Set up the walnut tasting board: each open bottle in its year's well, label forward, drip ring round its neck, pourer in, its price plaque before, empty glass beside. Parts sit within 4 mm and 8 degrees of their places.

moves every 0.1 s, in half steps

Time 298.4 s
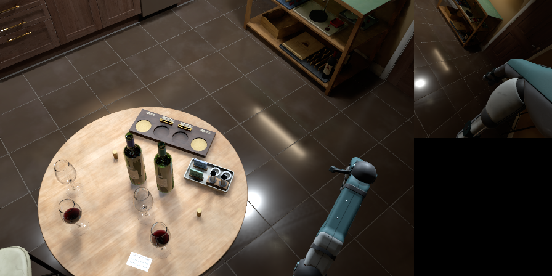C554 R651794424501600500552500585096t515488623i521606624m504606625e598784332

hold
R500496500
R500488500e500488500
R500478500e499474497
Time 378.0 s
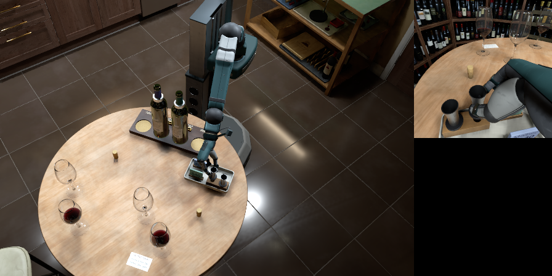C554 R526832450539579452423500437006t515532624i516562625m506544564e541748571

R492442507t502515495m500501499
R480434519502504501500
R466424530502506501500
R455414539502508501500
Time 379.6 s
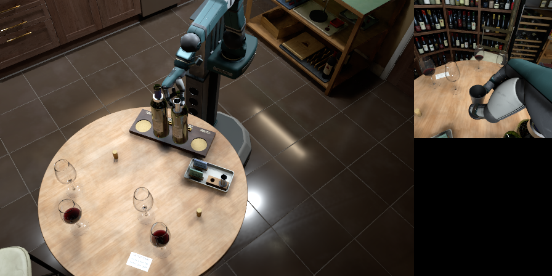C554 R488769488525580446408502460006t516532624i516562625m506545563e542724610

R439442578497518501500
R439448579499518502500
R439454579499518502500
R444470573500518500500
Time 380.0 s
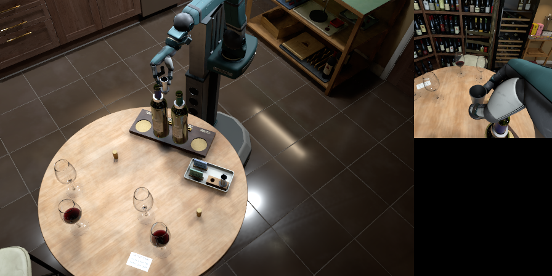C554 R474755506516579441403501474006t516532624i516562625m506545563e544722619

R451486561500516500500
R466506539499510502500
R481518522
R491516509500502500500
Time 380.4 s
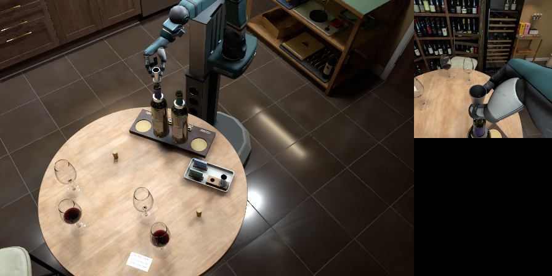C554 R467755515511579439402500481006t516532624i516562625m506545563e545721623

hold
hold
hold
R499500502
R499504502499500502500
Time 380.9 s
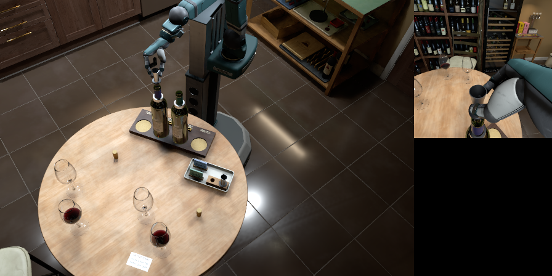C554 R466756515511579440402500482006t516532624i516562625m506545563e545721623

R500508500501498503500
R500510500
R500510500
R500510500
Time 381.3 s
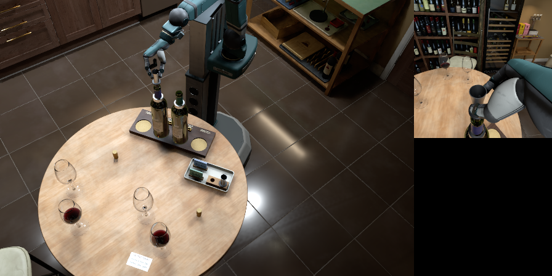C554 R466758515511579440402499481006t516532624i516562625m506545563e545721623

R502510501
R502510501
R500510500
R500512500
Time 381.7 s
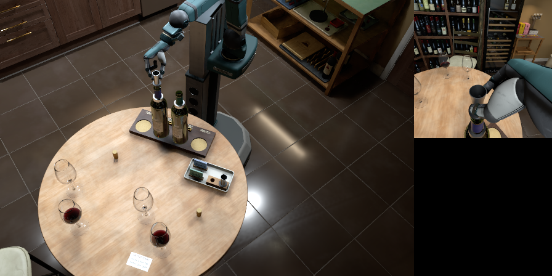C554 R466760516511579440402499481006t516532624i516562625m506545563e546721623

R500512500
R500510500
R500510500
R500512500
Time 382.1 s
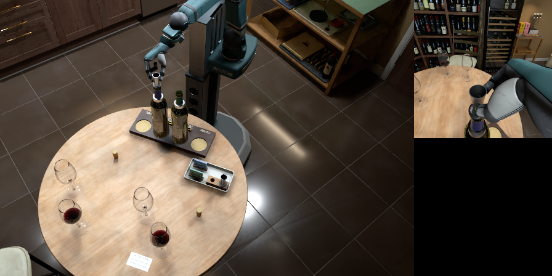C554 R466763515511579440402499481006t516532624i516562625m506545563e545721623

R500510500
hold
hold
Rt501511497i501489497
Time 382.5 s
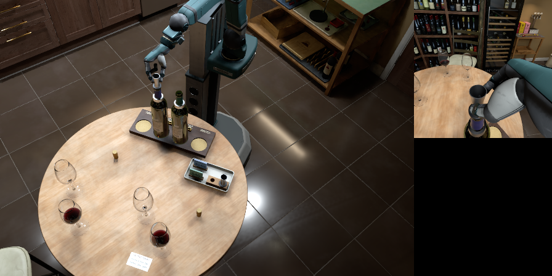C554 R466764515511579440402499481006t516532624i516562625m506545563e545721623

Rt500504499i500496499
Rt500499500i500501500
Rt500497500i500503500
Rt500495500i500505500
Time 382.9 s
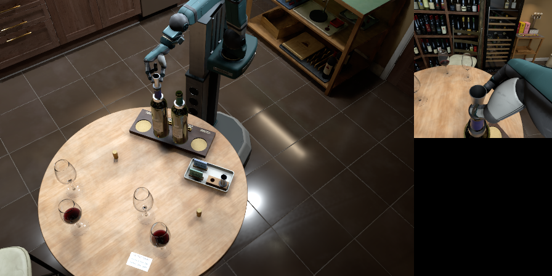C554 R466764515511579440402499481009t516530624i515564626m506545563e545721623

hold
Rm500500502
Rm500499506
Rm500500506
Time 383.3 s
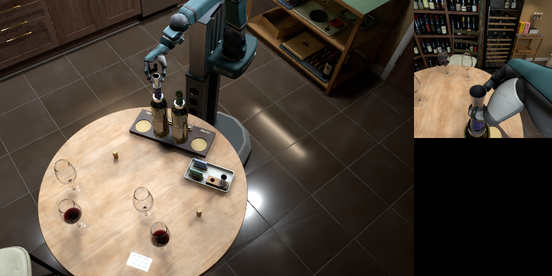C554 R466764515511579440402499481015t515526624i515568626m506544565e545721623

Rm500498505
Rm500498504
Rm500499504
Rm500500502
R499498502t500494500i500505500m500501502
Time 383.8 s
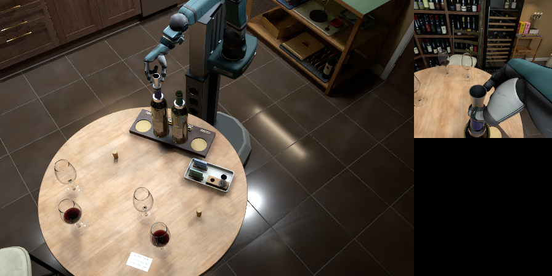C554 R466764516511579440402499481014t515526624i515568626m506542572e545721623

R499486513500502500500m500501502
R496470522500504500500
R496456533500506500500
R496450536499506502500
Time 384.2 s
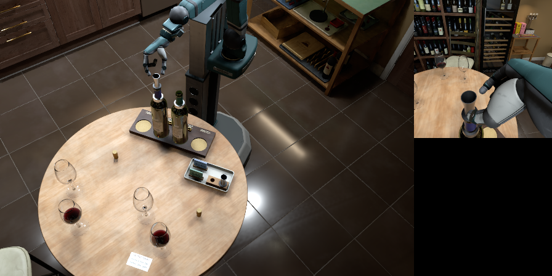C554 R465757521509579439401499484023t515520624i515573626m506543574e547721625

R503460521499502502500
R515472500502496501500
R535488472502490501500
R552498449501484503500
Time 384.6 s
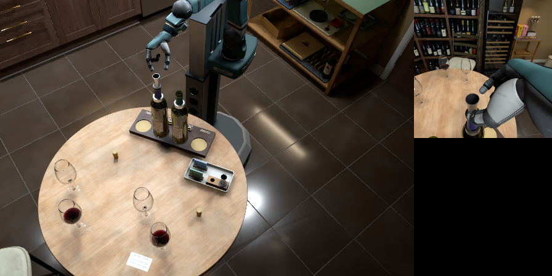C554 R469752520510579440402499481023t515520624i515573626m506543574e549720627

R567504432501478503500
R574512422501476503500
R572526421501478503500
R571542423500480500500
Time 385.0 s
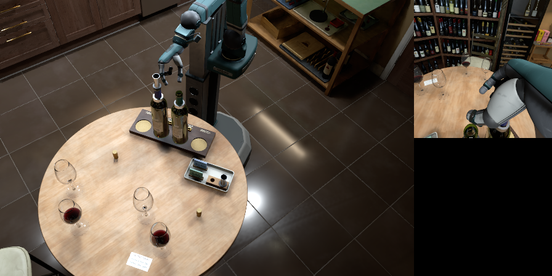C554 R485756504519580444407497464023t515520624i515573626m506543574e547721622

R567554428500482500500
R565562431500484500500
R562570434498484499500
R558574437498486499500
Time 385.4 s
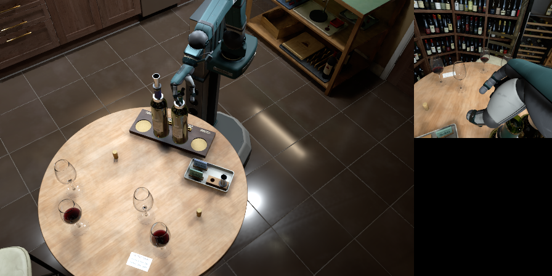C554 R498770490525580446412497453023t515520624i515573626m506543574e546722615

R557576440498488499500
R556578442499488497500
R553578443501488498500
R550580444501490498500
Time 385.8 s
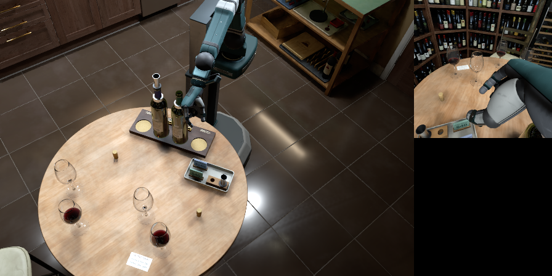C554 R509787477531580449416498445023t515520624i515573626m506543574e544725605

R550582444499490497500
R551582447498490499500
R549582448498490499500
R548582450499492497500
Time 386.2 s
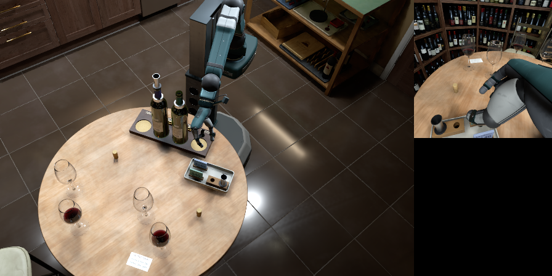C554 R519804466535580451420498440023t515520624i515573626m506543574e543731592

R546584449499492497500
R546584449499492497500
R544582454499494497500
R540574457499494497500
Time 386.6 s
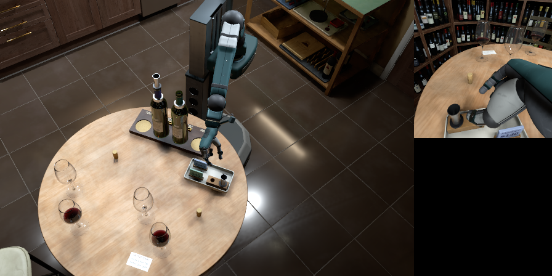C554 R529822455539579453423500436023t515520624i515573626m506543574e543740579

R530558468
R521540479498496499500
R510518489
R504506497500500500500
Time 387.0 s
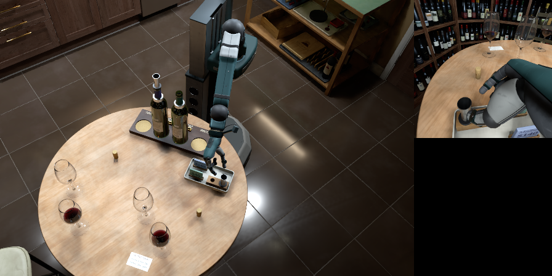C554 R533829451540579454425500434023t515520624i515573626m506543574e544746572

hold
hold
R505516494500498500500t500501500i500498500
R513532486t500505500i500494499m500500499
R517542482500498500500t500501500i500498500m500500501
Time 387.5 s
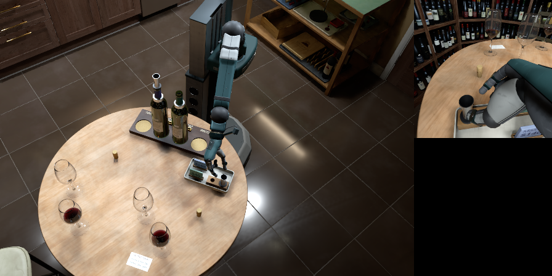C554 R534833450541579454425500433021t515521624i515571626m506543574e544748570

R517542482500496500500t500501500
R516538485
R512528488
R505516494
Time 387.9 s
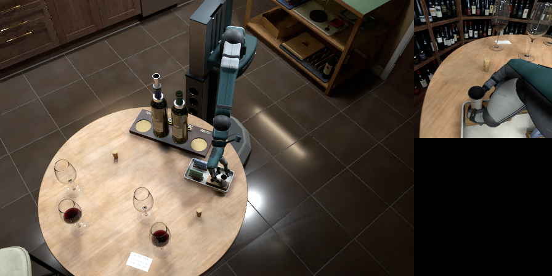C554 R537841447542579455427500432020t515522624i515571626m507543575e545754565

hold
hold
hold
Rt500504500i500494500
hold
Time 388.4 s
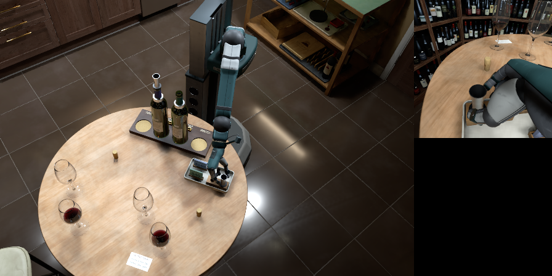C554 R538841446542579455427500432019t515523624i515570626m507543575e545754565

Rt500504500i500494500
Rt500504500i500493500
Rt499504500i500494500
Rt499504500i500493500
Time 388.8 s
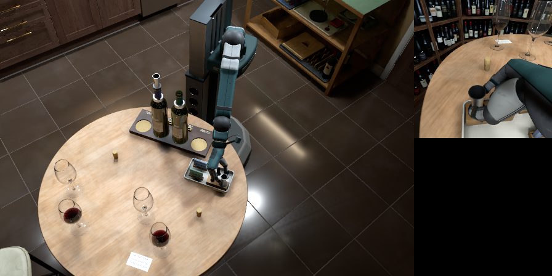C554 R537841446542579455427500432010t515528624i515562626m507543575e545754565

Rt499504500i500498499
Rt500505499i501492498m500500499
Rt501510497i502487495m500500497
Rt502515495i503482494
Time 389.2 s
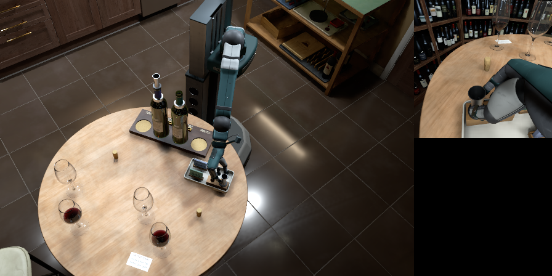C554 R537841446542579455427500432008t515529625i515560626m507543574e545754565

Rm500500497
Rt502517495m500500497
Rm500500497
Rm500500497
hold
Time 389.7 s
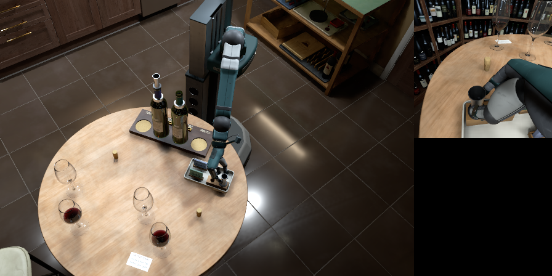C554 R537841446542579455427500432007t515529624i516559626m507544569e545754565

Rm500500497
hold
hold
R503500499m500500497
hold
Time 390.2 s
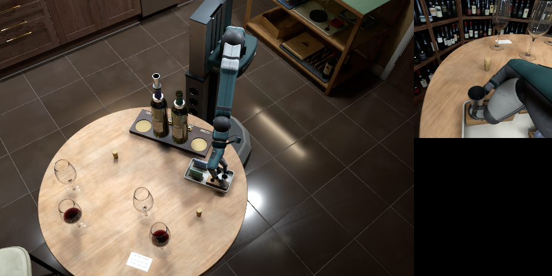C554 R537841446542579455427500432007t515529624i516559626m507544566e545754565

R502500501
R502500501500500500500m500501498
hold
R502492501
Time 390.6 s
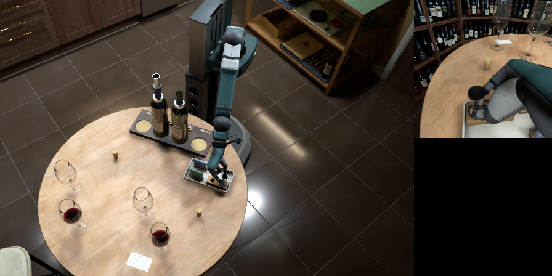C554 R538841446542579455427500432008t515529624i516560626m507545563e545754565

R502480501
R500464500
R500448500
R499442502
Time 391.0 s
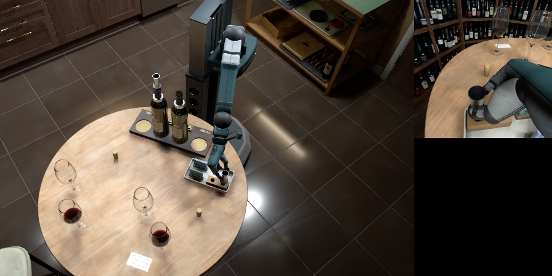C554 R538832446542579455427500432008t515529624i516559626m507545563e545751567

R498442504
R491444514500502500500
R481438526500504500500
R469428538500506500500
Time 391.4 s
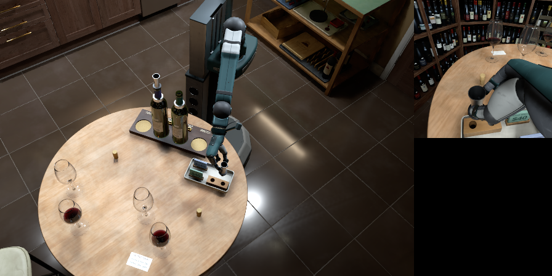C554 R535820450541579454425500433008t515529624i516559626m507545563e545745574

R462422548500506500500
R459420554500508500500
R456422557500508500500
R456422557502508501500
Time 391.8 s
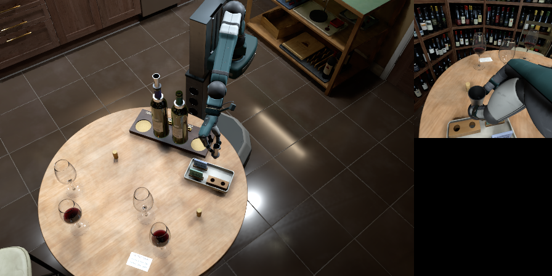C554 R526803462538578451421500438008t515529624i516559626m507545563e544734586

R453422558503510499500
R453424558501510498500
R452424559500510500500
R452424559502510501500
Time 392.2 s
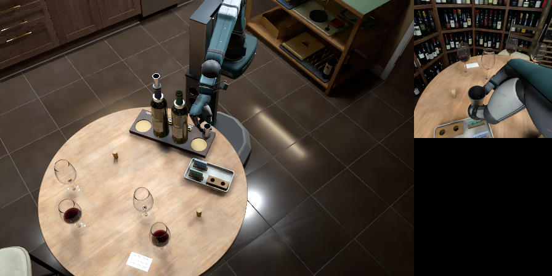C554 R516786474534578448417500444008t515529624i516559626m507545563e545727600

R451426561502510501500t504516495
R451426561500512500500
R451426561500512500500
R451428563502512501500
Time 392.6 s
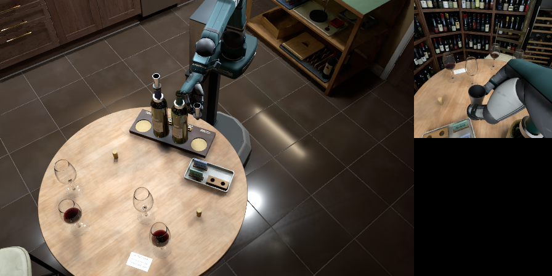C554 R506771487530578445412500452008t517530624i516560626m507545563e546723612

R448428564502514501500t500516495
R448432564502514501500
R448436564502514501500
R451450559500514500500
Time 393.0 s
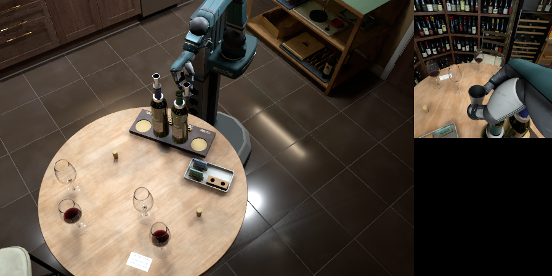C554 R495756501524579443408500461008t517530624i516560626m507545563e548721622

R457468550500512500500
R470492537502508501500
R481512522502504501500
R490516511500502500500
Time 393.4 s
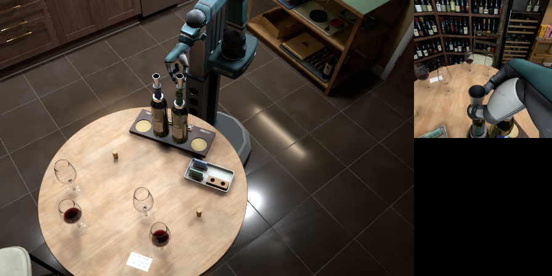C554 R490756507521579442406500466008t517530624i516560626m507545563e550720626

R496510503500502500500
R497502501
hold
hold
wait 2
